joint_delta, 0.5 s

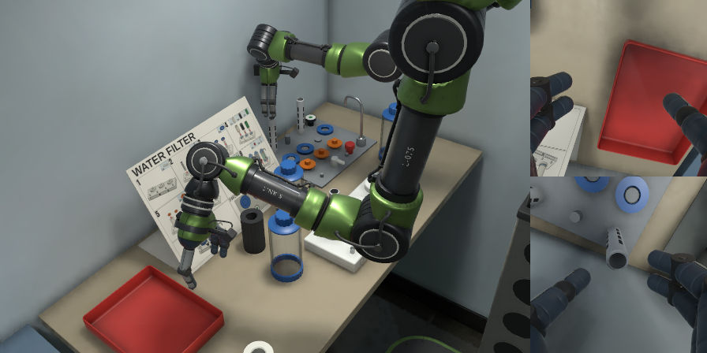R joints -9 41 52 -34 -80 -108, 721 -169 976, -3 6 -100, -50 86 6, 50, tips 0 -34 146, 12 33 147, -12 33 147. L joints 20 1 109 -38 -100 -110, 432 410 970, 1 -4 -100, -16 99 -4, 79, tips 0 49 146, 12 -48 147, -12 -48 147. Torso joints 744. Base. Camera -190 897 1774, 53 -59 -60, -77 -63 -6

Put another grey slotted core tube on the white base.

R499531369483577558481t500510500i500489500m500490500 L500500500500500500501t500500500i500500500m500500500 B500500500
